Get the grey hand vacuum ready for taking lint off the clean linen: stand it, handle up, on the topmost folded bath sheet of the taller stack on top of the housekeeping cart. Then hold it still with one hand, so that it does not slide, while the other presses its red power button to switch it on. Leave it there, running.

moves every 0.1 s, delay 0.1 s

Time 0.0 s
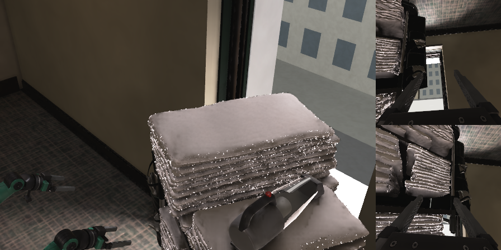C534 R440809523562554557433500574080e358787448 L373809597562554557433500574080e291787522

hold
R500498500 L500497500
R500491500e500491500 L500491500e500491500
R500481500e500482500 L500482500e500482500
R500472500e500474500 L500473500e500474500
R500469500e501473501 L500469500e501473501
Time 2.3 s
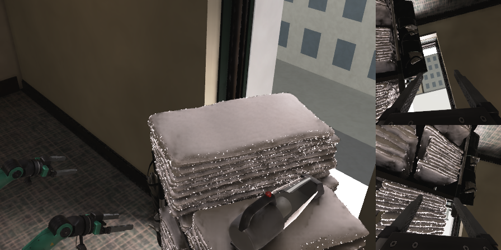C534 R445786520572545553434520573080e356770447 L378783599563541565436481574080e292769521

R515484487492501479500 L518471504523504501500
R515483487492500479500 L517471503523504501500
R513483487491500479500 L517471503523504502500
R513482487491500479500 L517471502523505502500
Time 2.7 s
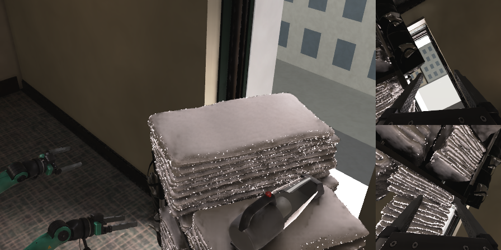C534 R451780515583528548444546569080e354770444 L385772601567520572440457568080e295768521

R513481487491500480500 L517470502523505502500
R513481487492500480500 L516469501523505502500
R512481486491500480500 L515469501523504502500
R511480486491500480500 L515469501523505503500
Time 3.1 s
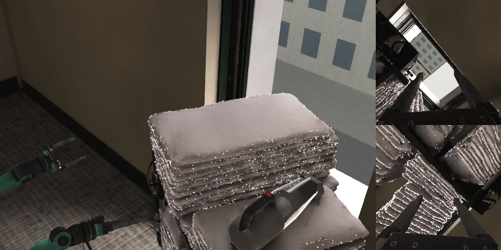C534 R455774511587514546456563564080e354771443 L391763601570504571445440558080e297767522

R511479485490499480500 L515469500523505503500
R511479486490499480500 L514469500523505503500
R511478485490499480500 L515469499522505503500
R510478486490499480500 L515468499522506504500
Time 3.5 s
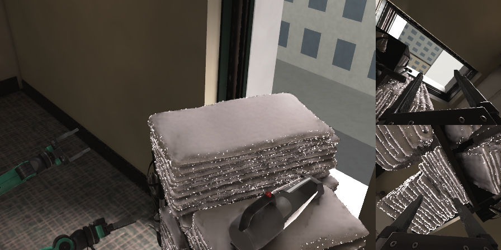C534 R459767506588498547473579555080e354771442 L396752601574487566450424542080e300765525

R510477485490499480500 L515467498522506504500
R509476485489498481500 L514468498522506504500
R509475485489498481500 L514468497522507505500
R509474486488498481500 L514467496522507505500
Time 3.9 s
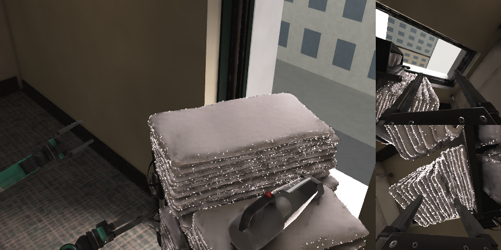C534 R462759501585483549492590543080e356771440 L401741601580475555456413523080e304762529

R509473485488497482500 L513467496522507506500
R508473485488497482500 L513467496522507506500
R508473484488497482500 L512467496522507506500
R508473484487497482500 L512467496521507506500
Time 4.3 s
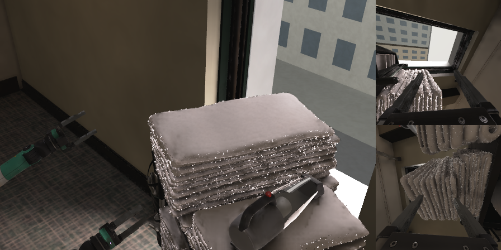C534 R466750496579473556512595530080e360770439 L406729599586467540464407501080e307758535

R508473483487497482500 L511466495521507506500
R508473484486497483500 L510467495521507507500
R508473484486497483500 L509466495521506507500
R509473484485498484500 L509467495521506508500
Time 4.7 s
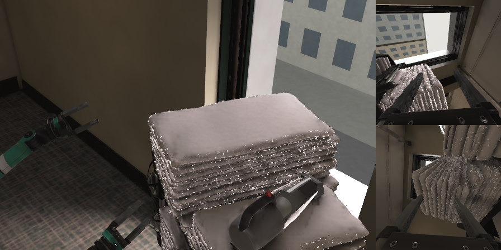C534 R469740489568466564534593513080e368767436 L410716597591466521471407477080e311750544

R509473483485497484500 L509467494521506508500
R509473484484497485500 L508467493521506509500
R509472484484497485500 L507466492521507509500
R509472485484497486500 L507466491521506509500
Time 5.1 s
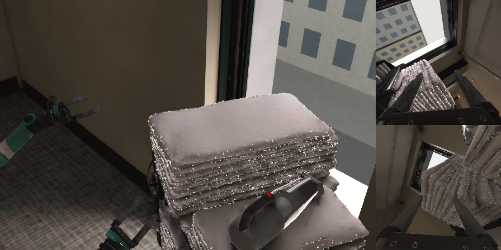C534 R471731484561466572549587499080e375765434 L413706596595470508476412458080e314743549

R510471485484497486500 L506466492521506509460
R510471485483497486500 L505467491521506510460
R510470485483497486500 L503466490520506510460
R509470485483497486500 L502466489520505510460
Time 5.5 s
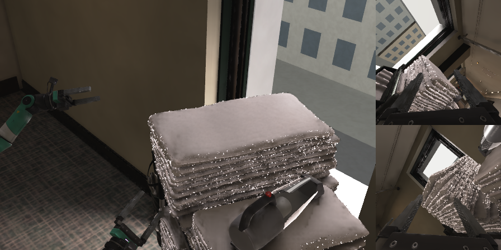C534 R475721479552472580564575485080e385758430 L415694593598481495482424438075e317731556

R509470485483498487500 L502466489520505510460
R509470485483498487500 L501467489521504510460
R509470484482498487500 L499466488521504510469
R508470484482498487500 L498467487521504511500
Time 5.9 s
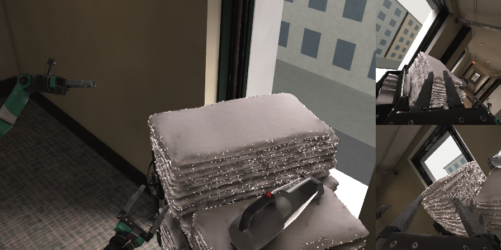C534 R478711473546482587576559472080e395749425 L416682589599496486486439422017e321717560

R508470484482498487500 L497467486520504511500
R507471484482499487500 L496467486521504511500
R507470483482499487500 L495467485521503510500
R506470483482499488500 L494467484521503511500
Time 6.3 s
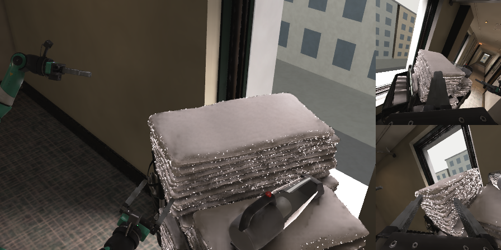C534 R481699467542496591585536462080e406732418 L415669584597515482489462408000e324697562

R506470483482499488500 L493467483520503511500
R505470484482499488500 L492467483521503510500
R505471483482499488500 L491468483520502510500
R504474486484499489500 L492473485518502508500
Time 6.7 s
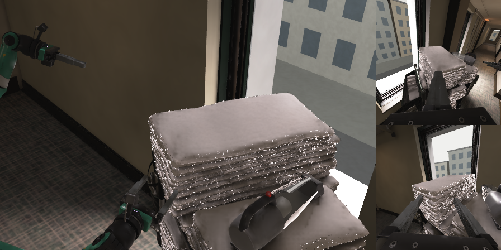C534 R483690462541508591589517458080e410720415 L413659579594529484489482402000e324683559

R503480489488500492500 L493479489513501506500
R501489494493500495500 L496489493508501504500
L498495497
hold
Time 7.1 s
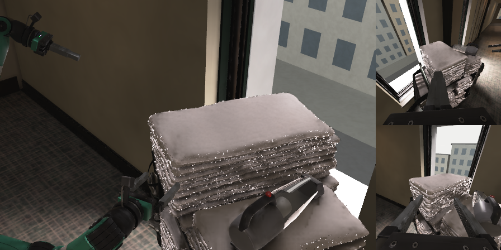C534 R484682458542518589591500457080e413708412 L410651574591539489488499401000e324671555

R500500500
hold
hold
B506500496
B515501490
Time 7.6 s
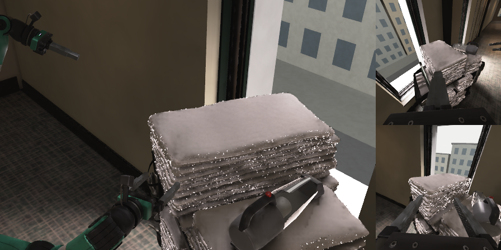C534 R484682457542519589591500458080e413708412 L410650574591540489488500401000e324670554

B528501482
B539501475
B550500468
B558501462
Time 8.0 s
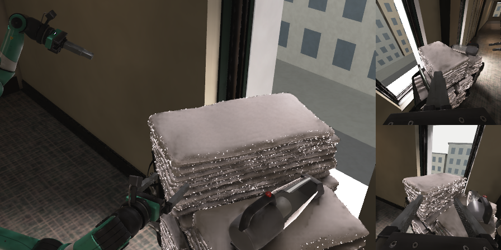C534 R491682456546519587588500453080e417708414 L424650576590540484483500402000e334670560

B565501457
B569500454
B572500453
B573500453
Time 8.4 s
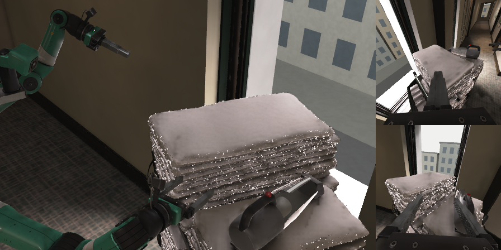C534 R508682451556519580582500443080e429708419 L456650579588540473471500404000e363670573

B572500453
B568500455
B562500459
B554501464
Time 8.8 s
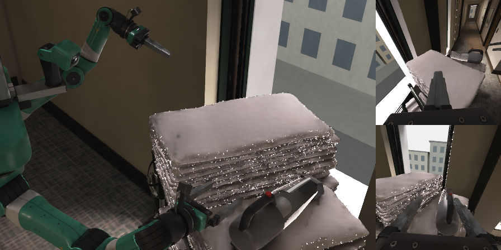C534 R525682444566519573574500433080e443708422 L490650577583540462459500409000e398670583

B546501470
B535501477
B524500484
B512500492
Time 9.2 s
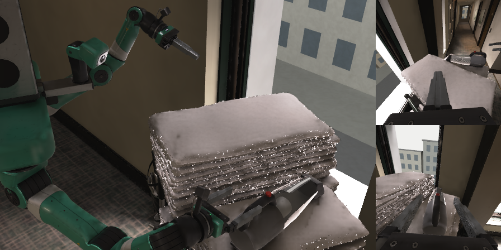C534 R536682439572519567568500427080e452708423 L511650574580540456452500412000e422670588

hold
hold
hold
hold
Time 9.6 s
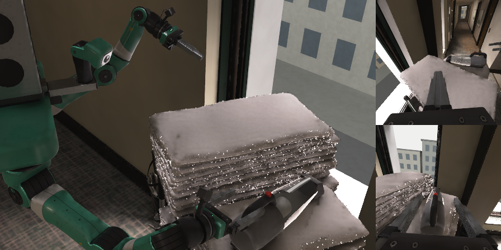C534 R537682438572519567568500426080e454708423 L513650574580540455451500413000e426670588

hold
R508508509497500503484
R517516519493500507500
R527524530490499511500
R531528534489499512500
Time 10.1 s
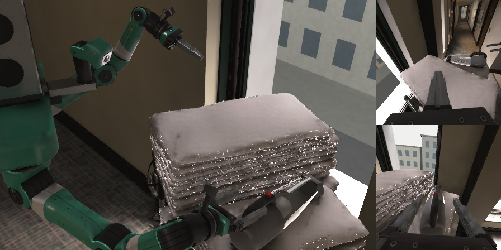C534 R540685442571525566568500427070e455707425 L513650574580540455451500413000e426670588

R532530535489500512500
R531530533490500510500
R527526529492500508500
R523521523495500505500
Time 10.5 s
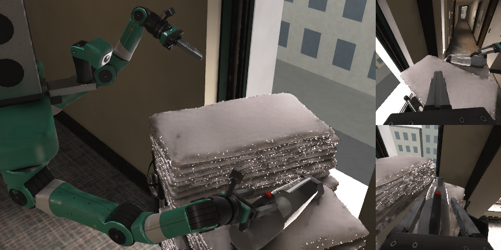C534 R551696454566543562569500427064e462699435 L513650574580540455451500413000e426670588

R516515516
R511510510499501501500
R506505505
hold
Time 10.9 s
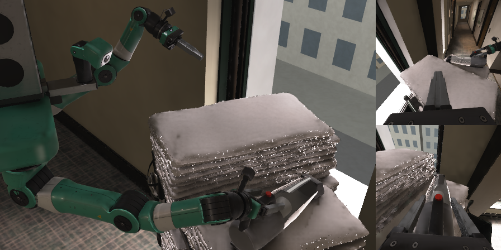C534 R557701460564547561569500427064e465694441 L513650574580540455451500413000e426670588

hold
R500500500499500500460
R500501500499500500460
R500500500500500500460
hold
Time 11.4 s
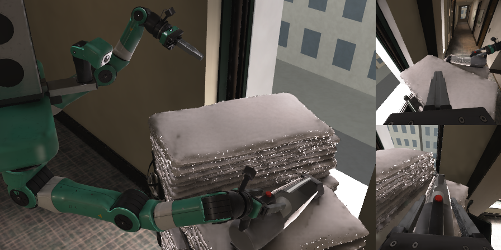C534 R557701460565547560568499427063e465693441 L513650574580540455451500413000e426670588

R500500500500500500460
R500500500500500500466
hold
hold
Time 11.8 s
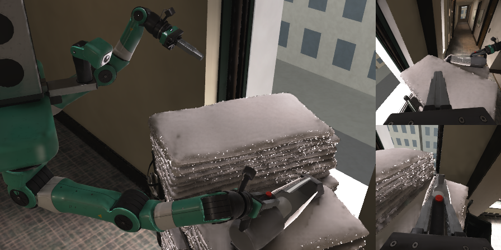C534 R557701460565547560568500427025e465694441 L513650574580540455451500413000e426670588

hold
hold
hold
hold
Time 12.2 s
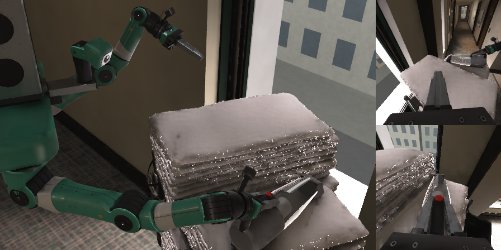C534 R557701460565547560568500427025e465694441 L513650574580540455451500413000e426670588

R500499500
R500493500
R499485499500501500500
R498468498501502499500
R498452496501505498500
R499440495503506495500
